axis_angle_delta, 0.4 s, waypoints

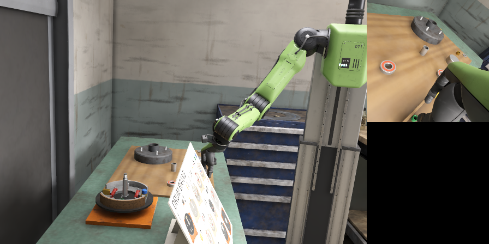R 400 -473 905, 3 2 -100, -81 -59 -3, 11, tips 15 29 125, 15 65 126, 6 44 74, -10 40 66. Base. Camera 1623 -225 1380, -94 -27 -22, -29 95 6

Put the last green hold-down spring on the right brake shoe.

position: -0.6 0.9 -1.9; rotation: -0.05 0.20 -0.98 10.5; gripper: 1.1; thumb: 0.0 0.0 0.0; index: 0.0 0.0 0.0; middle: 0.0 0.0 0.0; ring: 0.0 0.0 0.0
base: 0.0 0.0 0.0
